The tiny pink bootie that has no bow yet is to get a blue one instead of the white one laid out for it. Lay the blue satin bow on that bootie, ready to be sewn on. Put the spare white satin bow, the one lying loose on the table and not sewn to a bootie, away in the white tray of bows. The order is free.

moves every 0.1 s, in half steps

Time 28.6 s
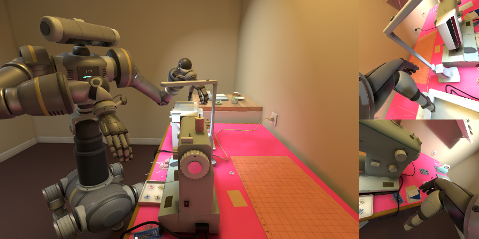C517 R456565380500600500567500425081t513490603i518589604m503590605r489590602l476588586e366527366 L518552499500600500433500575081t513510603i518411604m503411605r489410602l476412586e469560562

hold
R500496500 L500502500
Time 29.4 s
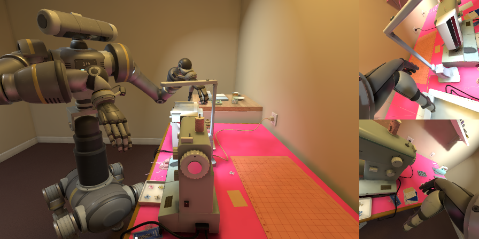C517 R456556380501600499567499425081t513490603i518589604m503590605r489590602l476588586e365518369 L518552499500600500433500575081t513510603i518411604m503411605r489410602l476412586e466557564

R498464500e491450520 L500504500e477476506
R500460500e493448519 Le477474506
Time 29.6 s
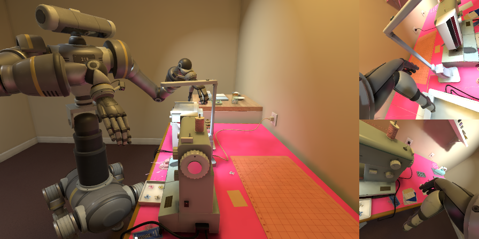C517 R455551380501600499567499425081t513490603i518589604m503590605r489590602l476588586e364513372 L518552499500600500433500575081t513510603i518411604m503411605r489410602l476412586e463554564

R500460500e493450519 L500502500e476474504
R500462500e495450519 Le478474502
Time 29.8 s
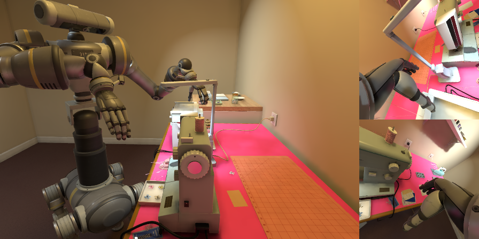C517 R455548380501600499567499425081t513490603i518589604m503590605r489590602l476588586e363507374 L518552499500600500434500575081t513510603i518411604m503411605r489410602l476412586e461551565

R500464500e495450517 L500500500e478474502
R502466500e497454515 Le480474502
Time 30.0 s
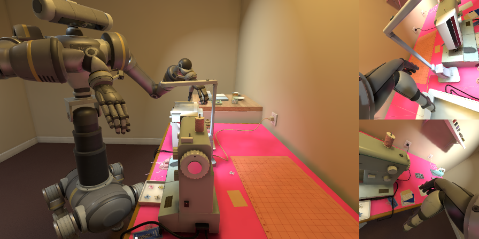C517 R455543380501600500567499425081t513490603i518589604m503590605r489590602l476588586e363502376 L518552499500600500434500575081t513510603i518411604m503411605r489410602l476412586e458549565

R502470500e498460513 Le482476501
R500474498502500502500e497466509 L500500500e484480501
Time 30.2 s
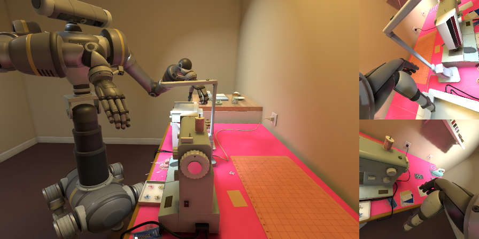C517 R456541380500600500567499425081t513490603i518589604m503590605r489590602l476588586e362497377 L518552499500600500434500575081t513510603i518411604m503411605r489410602l476412586e456546565

R500478498e497472507 L500498500e488484500
R500482500e499478504 Le492486499
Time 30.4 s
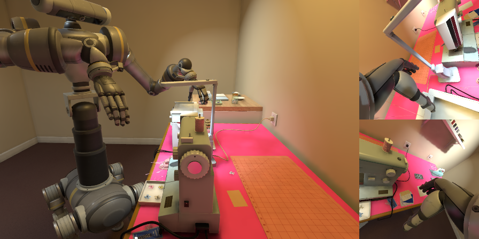C517 R456538380500600501567501425081t513490603i518589604m503590605r489590602l476588586e362494378 L518552499500600500434500575081t513510603i518411604m503411605r489410602l476412586e455544565

R500490500e498484502 L500498500
hold
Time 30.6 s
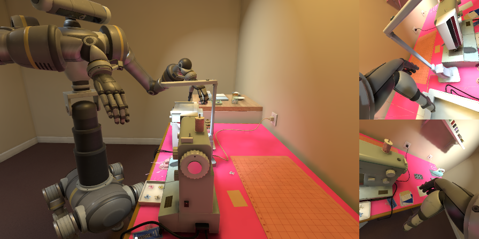C517 R455537380500600501567501425081t513490603i518589604m503590605r489590602l476588586e362492378 L518552499500600500434500575081t513510603i518411604m503411605r489410602l476412586e454543565

hold
hold
hold
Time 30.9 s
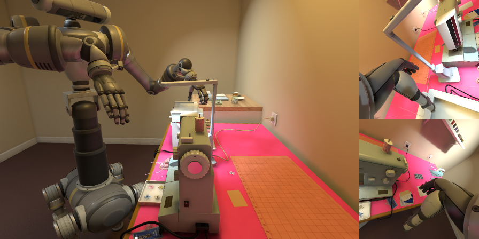C517 R456537380500600501567501425081t513490603i518589604m503590605r489590602l476588586e362492378 L518552499500600500434500575081t513510603i518411604m503411605r489410602l476412586e454543565

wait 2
Li499500500m500504500r500501500
Li498500500m500524497r500515501l500505502
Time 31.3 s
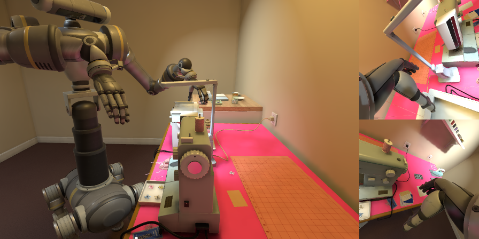C517 R456537380500600501567501425081t513490603i518589604m503590605r489590602l476588586e362492378 L518552499500600500433500575081t513510603i518411604m503411605r489410602l476412586e454543565

Li496500500m501545480r500540492l502528506
Li496500500m501546466r502554468l506550491
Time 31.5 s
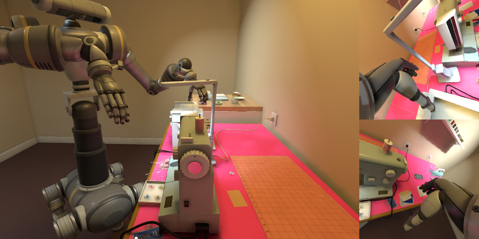C517 R456537380500600501567500425081t513490603i518589604m503590605r489590602l476588586e362492378 L518552499500600500433500575075t513510603i516411604m504434602r489426603l477420589e454543565

Lm501529461r502540454l506549467
Lm501511475l502528461
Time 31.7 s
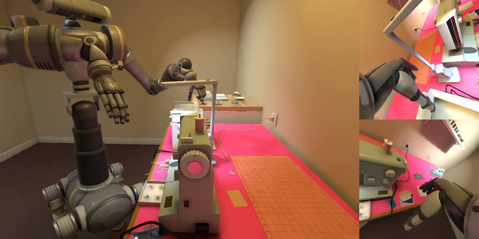C517 R456537380500600501567500425081t513490603i518589604m503590605r489590602l476588586e362492378 L518552499500600500433500575062t513510603i514412604m504461574r491464575l481461579e454543565

Ll501507474
Lm500501497l500498490
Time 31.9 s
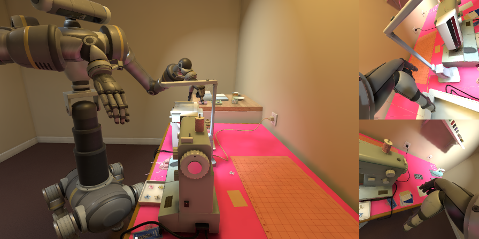C517 R456537380500600501567500425081t513490603i518589604m503590605r489590602l476588586e362492378 L518552499500600500433500575060t513511603i513412604m505463564r491466558l481468554e454543565

L500502498t500499500i500502500r500500498l501500496
L498514478505502491500t500496501i500505501m500500499l501500497
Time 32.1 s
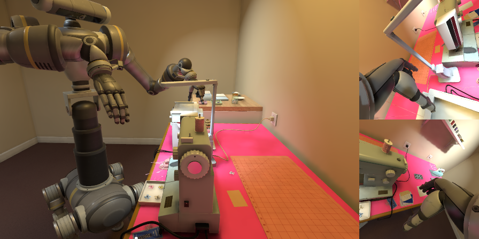C517 R456537380500600501567500425081t513490603i518589604m503590605r489590602l476588586e362492378 L518552499500600500434500575060t513511603i513412604m505464563r491466557l481467552e454543565

L498528454509502480500t500492501i500508498
L499538437513502471500t500491498i500508493
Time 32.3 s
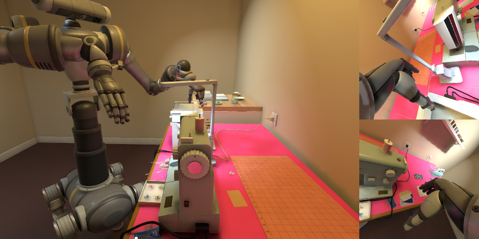C517 R456537380500600500567500425081t513490603i518589604m503590605r489590602l476588586e362492378 L518555494507600503434502575053t513507604i513419606m505464563r491466556l482467550e454544564

L500542429514502467500t500489492i500508489
L501544425514502467500t500489488i500507487
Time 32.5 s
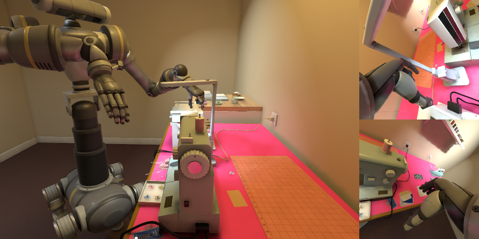C517 R456537380500600501567500425081t513490603i518589604m503590605r489590602l476588586e362492378 L519558489515598508435504576045t513501604i513424602m505464563r491466556l482467550e455546560

L505546424514502467500t500490488i500508491
L513546427516500467500t500490493i500509496
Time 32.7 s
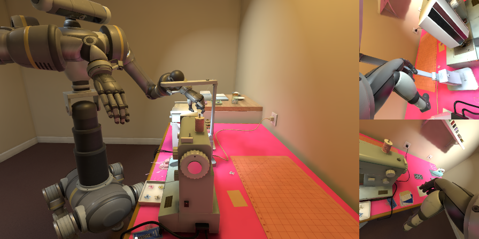C517 R456537380500600500567500425081t513490603i518589604m503590605r489590602l476588586e362492378 L520564479530594514437509577033t513493594i513430592m505464563r491466556l482467550e455549554

L522546427517498469500t501490497i501510499
L532544429515496471500t501490499i501505500
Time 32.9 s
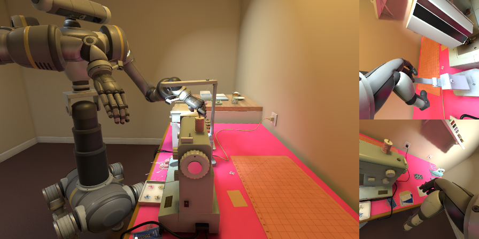C517 R456537380500600500567500425081t513490603i518589604m503590605r489590602l476588586e362492378 L522569471541589521437511577025t513487591i513436592m505464563r491466556l482467550e455552547

L541542434516496475500t501496499i501505500
L552534440517496481500
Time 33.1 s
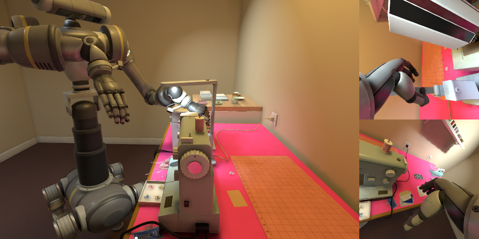C517 R456537380500600500567500425081t513490603i518589604m503590605r489590602l476588586e362492378 L527573464548583527437512577018t514482591i514439592m505464563r491466556l482467550e456554539

L562528446518498487500t500501500
L572522461515500493500t499500500
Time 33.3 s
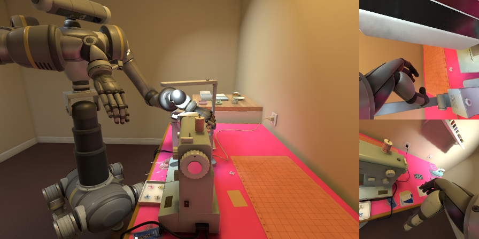C517 R455537380500600500567500425081t513490603i518589604m503590605r489590602l476588586e362492378 L532575459552580531437511577018t514483590i514441592m505464563r491466556l482467550e459553530

L581516474514502500500t500498500
L583518489511502504500t500499500i500502500
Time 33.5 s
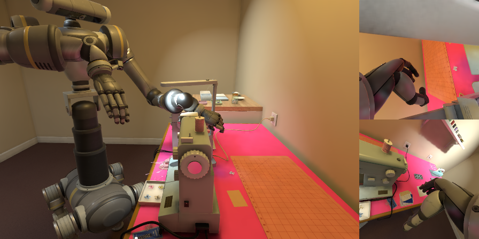C517 R456537380500600500567500425081t513490603i518589604m503590605r489590602l476588586e362492378 L542578455553576537437506578017t514482590i514441592m505464563r491466556l482467550e463551523

L584522503507498507500t500496499i500506498m500500498r500500499l500500499
L577528509502486510500t500499500i499500500m500500499r501500500l500499500
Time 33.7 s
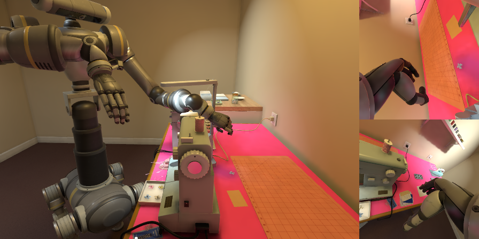C517 R456537380500600500567500425081t513490603i518589604m503590605r489590602l476588586e362492378 L551581456551576540437502577015t514481590i514443591m505464562r491466555l482467550e468547519

L567532509496476511500t500499500i500498500m500499500l500499500
L547532502492470510500m500500501l500500501
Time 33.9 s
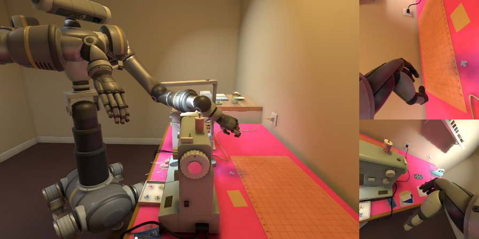C517 R456537380500600500567500425081t513490603i518589604m503590605r489590602l476588586e362492378 L559584457544579543430500572014t514480590i514443591m505463562r492466555l482467550e471544512

L528528497489468508500
L513524494485468509500r499500500l500501500
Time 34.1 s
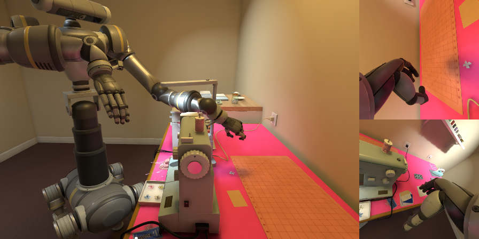C517 R456537380500600500567500425081t513490603i518589604m503590605r489590602l476588586e362492378 L562587457536582545422500563015t514480590i514441591m505463562r492466556l482467551e472541506

L505522493481468509500
L501520492479470510500
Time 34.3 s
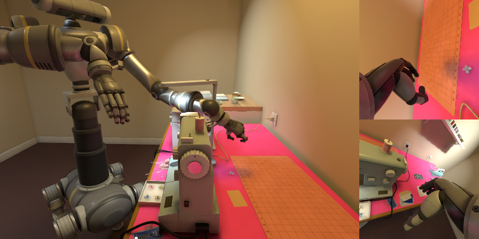C517 R456537380500600500567500425081t513490603i518589604m503590605r489590602l476588586e362492378 L562590456528586543415501553015t514480590i514441591m505464562r492466556l482467550e472539501

L497520492479472510500
L492518491477474510500
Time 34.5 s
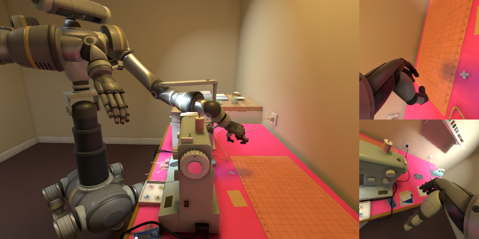C517 R456537380500600501567500425081t513490603i518589604m503590605r489590602l476588586e362492378 L562592455520590538410502543015t514480590i514441591m505464562r491466556l482468550e473537498

L490516492475474510500
L490512492475474508500
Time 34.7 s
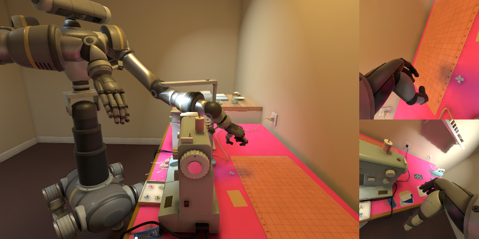C517 R456537380500600501567500425081t513490603i518589604m503590605r489590602l476588586e362492378 L561594454515593533407502537015t514480590i514441591m505464562r491466556l482468550e473536496

L488512490475474508500
L488510488475474508500
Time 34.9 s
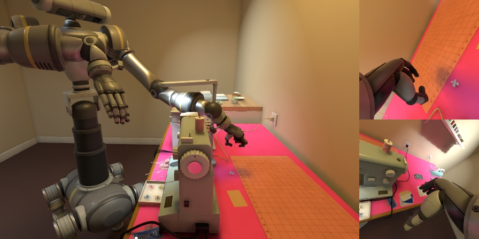C517 R456537380500600501567500425081t513490603i518589604m503590605r489590602l476588586e362492378 L559595452508597524403502525015t514480590i514441591m505464562r491466556l482468550e472536495

L490508488475474510500
L490508488475474508500
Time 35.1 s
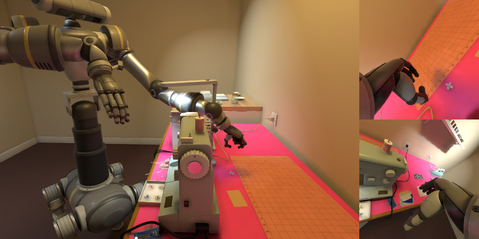C517 R456537380500600501567500425081t513490603i518589604m503590605r489590602l476588586e362492378 L558596451502599515401500515015t514480590i514441591m505464562r491466556l482468550e472536494

L489506486475474508500
L491506485477474508500
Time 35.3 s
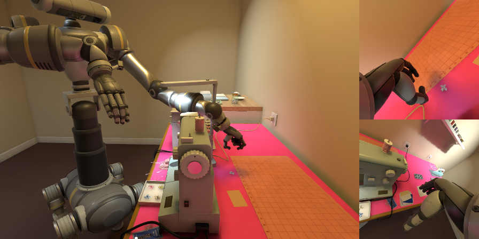C517 R456537380500600501567500425081t513490603i518589604m503590605r489590602l476588586e362492378 L557597449500600508400499508015t514480590i514441591m505464562r491466556l482468550e471536494

L493502483479472506500
L493502485483476505500
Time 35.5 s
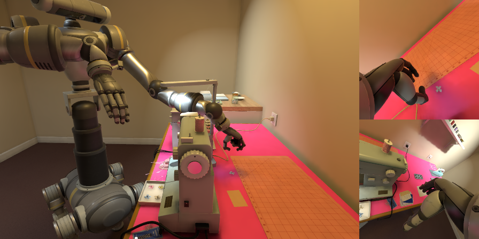C517 R456537380500600501567500425081t513490603i518589604m503590605r489590602l476588586e362492378 L556598447496600497400496495015t514480590i514441591m505464562r491466556l482468550e471536492

L496500487487482504500
L499500492492490503500
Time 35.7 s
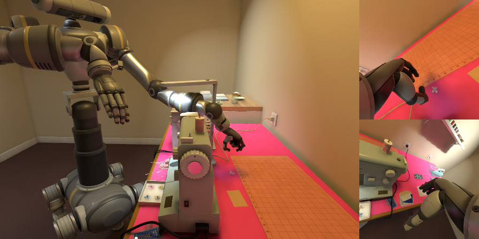C517 R456537380500600501567500425081t513490603i518589604m503590605r489590602l476588586e362492378 L555598445495599492401494488015t514480590i514441591m505464562r491466556l482468550e471535491

L500502498498496500500
hold
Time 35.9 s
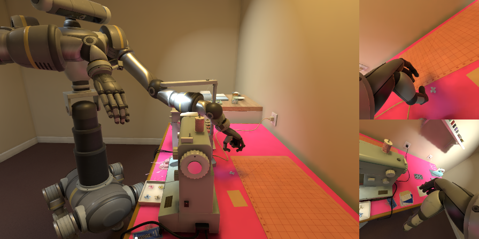C517 R456537380500600501567500425081t513490603i518589604m503590605r489590602l476588586e362492378 L555598445494599490401493486015t514480590i514441591m505464562r491466556l482468550e471535491

hold
hold
R502512500e502508498 L500512500e500512500
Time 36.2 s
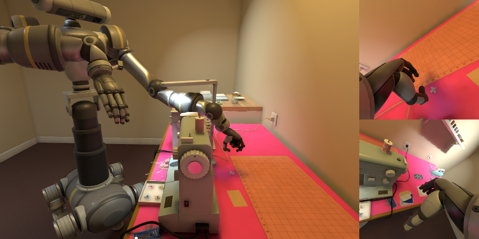C517 R456537380500600501567500425081t513490603i518589604m503590605r489590602l476588586e362492378 L555598445495599490401493487015t514480590i514441591m505464562r491466556l482468550e471535491

R502530500e503526493 L498530502e498536500
R502548498e504542489 L498550502500500502500e496554499
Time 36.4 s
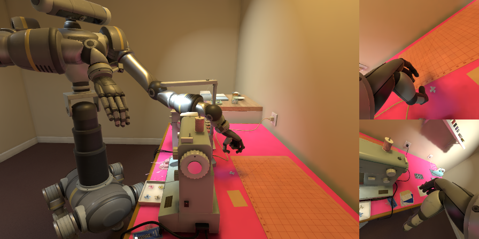C517 R456540380500600501567500425081t513490603i518589604m503590605r489590602l476588586e363494378 L555601445495599491401493487015t514480590i514441591m505464562r491466556l482468550e471538491

R502554498502500502500e504548487 L500556500e497562496
R500548500e503546485 L502548498e495566497
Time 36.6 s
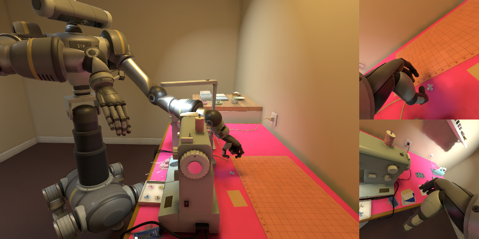C517 R456545380500600501567501425081t513490603i518589604m503590605r489590602l476588586e363500376 L555606445494599491401493487015t514480590i514441591m505464562r491466556l482468550e470545490

R498534500500500500500e503542481 L500534498e492570499
R498514500498500498500e501530484 L502512498e490562500
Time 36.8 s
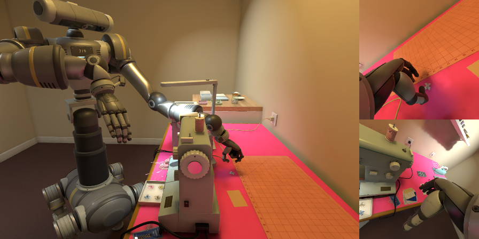C517 R456551380499600501567502425081t513490603i518589604m503590605r489590602l476588586e363504374 L555611445494599491401493487015t514480590i514441591m505464562r491466556l482468550e469552490

R500498500 L502498500500500498500e494532499
R500494502
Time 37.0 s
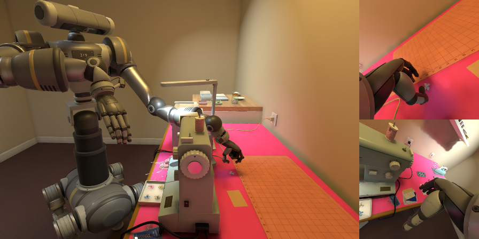C517 R456551380500600501567501425081t513490603i518589604m503590605r489590602l476588586e364506373 L555611445494599491401493487015t514480590i514441591m505464562r491466556l482468550e469557490

hold
hold
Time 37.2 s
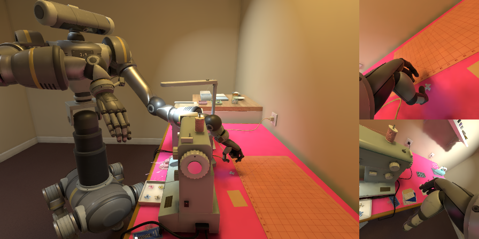C517 R456550380500600500567500425081t513490603i518589604m503590605r489590602l476588586e363506373 L555610445495599490401494487015t514480590i514441591m505464562r491466556l482468550e468556490

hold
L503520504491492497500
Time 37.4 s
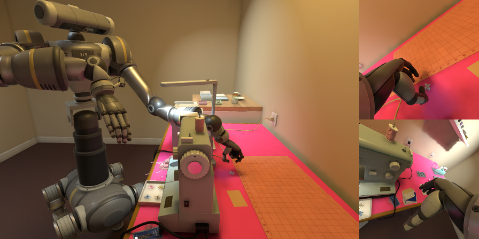C517 R456550380500600501567501425081t513490603i518589604m503590605r489590602l476588586e364506373 L555611445495599491401493487015t514480590i514441591m505464562r491466556l482468550e469556490

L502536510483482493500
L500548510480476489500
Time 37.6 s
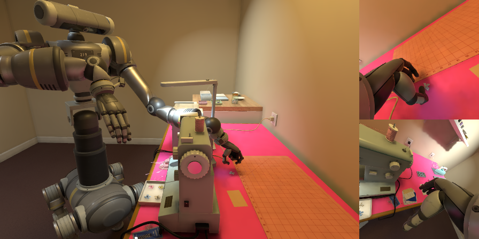C517 R456550380500600501567501425081t513490603i518589604m503590605r489590602l476588586e364506373 L555615446498599484402495481015t514480590i514441591m505464562r491466555l482468550e467558491

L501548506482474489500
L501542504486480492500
